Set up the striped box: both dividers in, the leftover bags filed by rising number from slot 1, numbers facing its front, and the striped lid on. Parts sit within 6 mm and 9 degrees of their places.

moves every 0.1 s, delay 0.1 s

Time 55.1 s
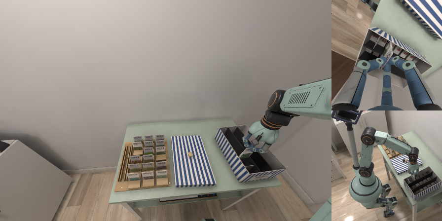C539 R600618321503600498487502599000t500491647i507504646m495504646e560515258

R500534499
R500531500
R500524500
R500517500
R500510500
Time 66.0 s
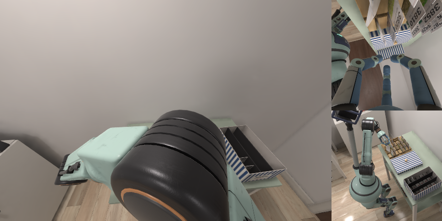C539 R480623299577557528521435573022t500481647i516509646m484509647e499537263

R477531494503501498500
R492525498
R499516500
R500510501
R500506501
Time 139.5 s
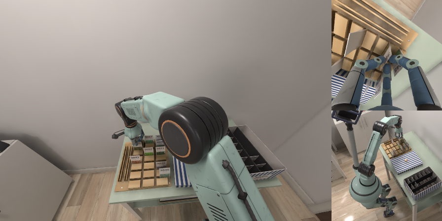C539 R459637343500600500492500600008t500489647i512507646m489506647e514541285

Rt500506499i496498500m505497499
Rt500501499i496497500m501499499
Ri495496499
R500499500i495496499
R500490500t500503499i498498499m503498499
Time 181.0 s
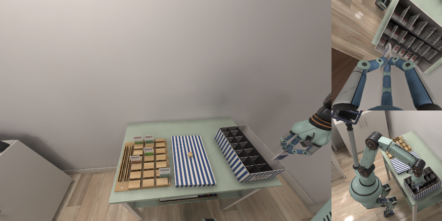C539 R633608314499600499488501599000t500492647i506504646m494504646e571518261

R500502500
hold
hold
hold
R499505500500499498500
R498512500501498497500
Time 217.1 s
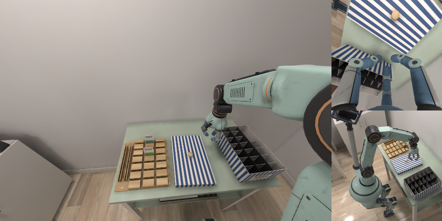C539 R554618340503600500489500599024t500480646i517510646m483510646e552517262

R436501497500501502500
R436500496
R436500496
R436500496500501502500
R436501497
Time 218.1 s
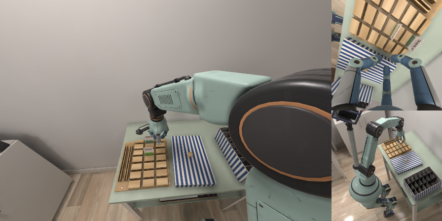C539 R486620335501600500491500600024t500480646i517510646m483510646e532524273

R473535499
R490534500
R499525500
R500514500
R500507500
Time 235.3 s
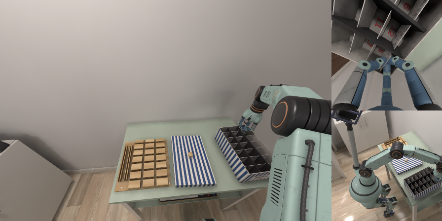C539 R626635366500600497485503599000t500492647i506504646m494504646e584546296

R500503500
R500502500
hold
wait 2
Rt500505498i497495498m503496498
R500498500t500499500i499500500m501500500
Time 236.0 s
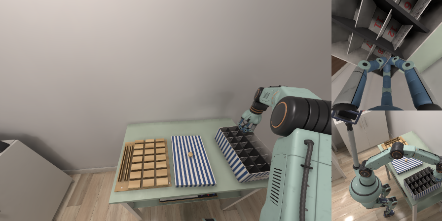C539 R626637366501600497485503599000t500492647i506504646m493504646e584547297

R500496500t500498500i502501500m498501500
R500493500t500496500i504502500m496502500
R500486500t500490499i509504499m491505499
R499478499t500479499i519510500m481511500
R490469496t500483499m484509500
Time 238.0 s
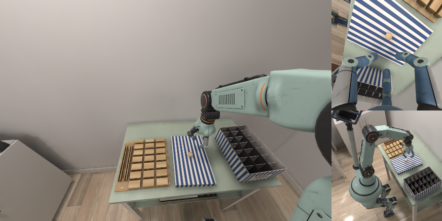C539 R543622333501600501496499600046t500469646i527515647m474515646e552515259

R480543493
R494536498
R500524500
R500514500
R500507500
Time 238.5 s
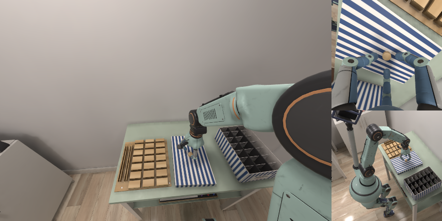C539 R536640330500600500496500600046t500469646i527515647m474515646e549519267

R500503500
hold
hold
R501505501
R502509501500499500500
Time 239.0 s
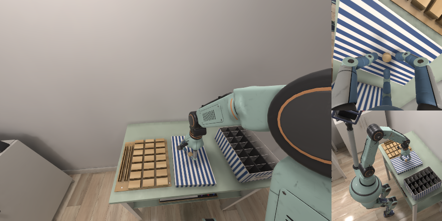C539 R536642330500600500496500600046t500469646i527515647m474515646e549519269

R501513501
R500514500
R500511500
R500508500
R500505500
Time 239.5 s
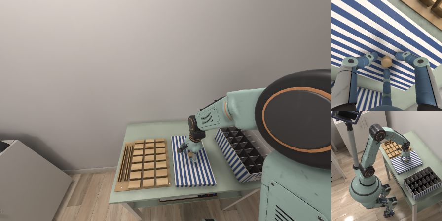C539 R536648330500600500495500600046t500469646i527515647m474515646e548522273

hold
hold
R500500500
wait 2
Rt500511500i490494500m509494500
R500499499
Rt500512500i489494500m510494500
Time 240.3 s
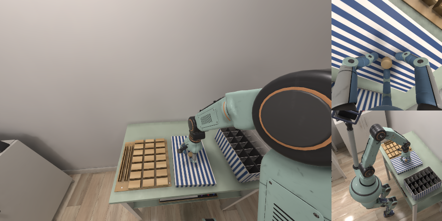C539 R536649330500600500495500600036t500475646i523513647m477513646e548522274

R500499500t500502499i497498498m503499499
R500499500t500506498i491495496m508495497
Rt500511495i485491492m515492492
Rt500514494i482490490m518490490
hold
hold
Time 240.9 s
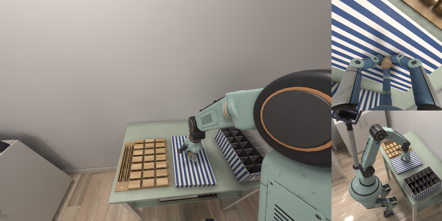C539 R536649330500600500495500600020t500482646i515509646m484509646e548522273

R500498500
R500491500
R500481500
R500468500
R500456500
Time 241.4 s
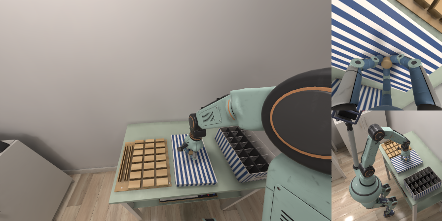C539 R536643330500600500495500600020t500482646i515509645m484509646e548520270

R500445500
R502441500
R514445502
R529454503
R545471504500499500500
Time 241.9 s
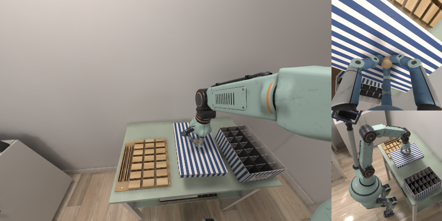C539 R543612331500600500495500600020t500482646i515509645m484509646e552513252

R556487504500498500500
R562496505500498499500
R562499505499498499500
R562501505499497499500
R562501505500497499500
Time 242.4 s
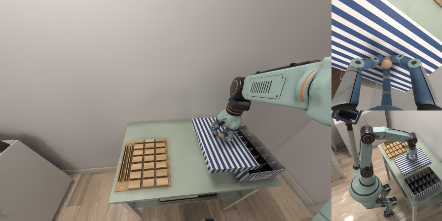C539 R574609333499600500491500600020t500482646i515509645m484509646e555514255

R564501504
R563502504500498499500
R561507505500498499500
R557512505500498498500
R542518503
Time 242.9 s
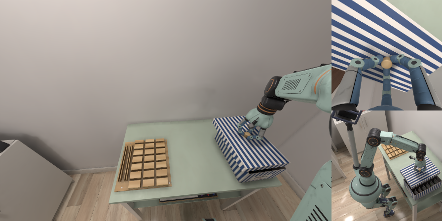C539 R607611336499600500487500599020t500482646i515509645m484509646e565519266

R525521502
R512517501
R504511500
R501506500
R500504500
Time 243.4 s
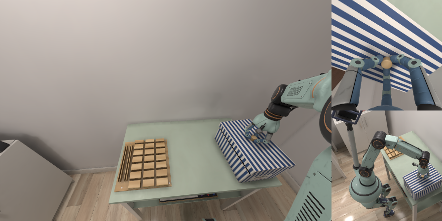C539 R614618336500600500487500599020t500482646i515509645m484509646e569521271

hold
hold
hold
R500501500500501500500
R500502500
R500503501
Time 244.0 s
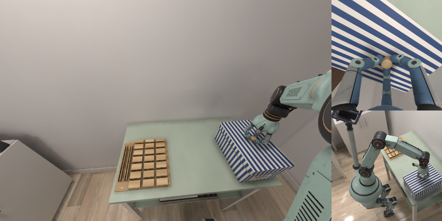C539 R614619336500600500488500599020t500482646i515509645m484509646e569522271

R499504501
R499505500
R500506499
R500507500
R500508500
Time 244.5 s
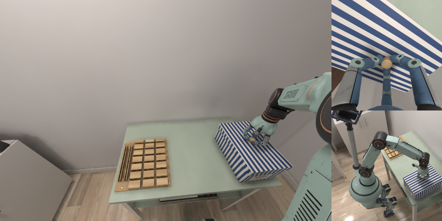C539 R614622336500600500488500599020t500482646i515509645m484509646e570522272

R500509500
R500510500
R500510500
R500509500
R500507500
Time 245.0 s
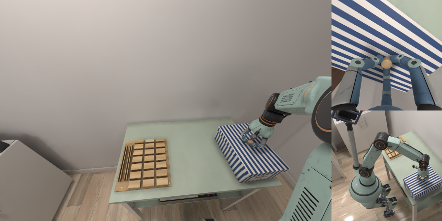C539 R614628336500600500488500599020t500482646i515509645m484509646e571524274

R500505500
hold
R500501500
hold
Rt500513493i483492491
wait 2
Rt500506497i491496496m509495496
Rt500500501i500499500m500499500
R500500500t500498500i502501500m498501500
R500499500t500496500i503502500m497502500
R500498500t500489500i509506500m491505500
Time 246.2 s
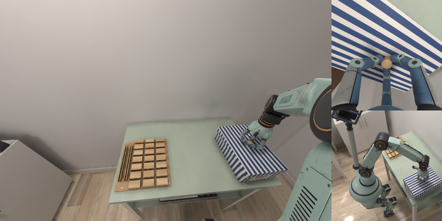C539 R614629337500600500488500599023t500481646i517509646m482510646e571524274

R500494500t500482500i516509500m485509500
R500488500t500486501i513508501
R500481500
R500471498m497502500
R501463496t500499500
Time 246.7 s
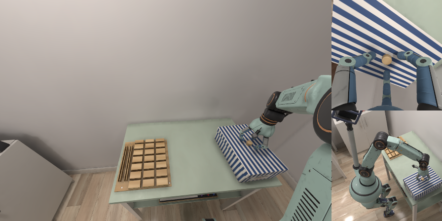C539 R614624337501600500488500599057t500463647i531518646m468518646e570523272

R502461488i501500500
R502464480
R502471479
R502479482
R502487488
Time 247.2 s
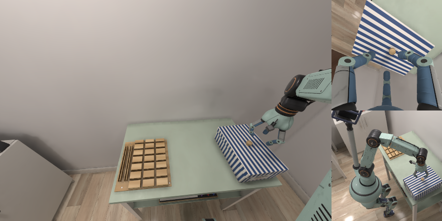C539 R615604328501600500488500599060t500462647i533519647m467519646e564517261

R501493493
R501497497
R500498498
hold
hold
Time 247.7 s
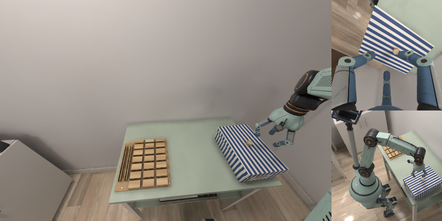C539 R615601325500600500488500599060t500462647i533519647m467519646e564516259

hold
hold
hold
hold
hold
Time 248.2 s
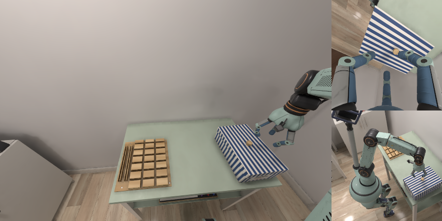C539 R615601325500600500488500599060t500462647i533519647m467519646e564516259

hold
hold
hold
hold
hold
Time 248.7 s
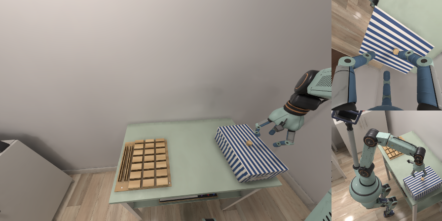C539 R615601325500600500488500599060t500462647i533519647m467519646e564516259

done
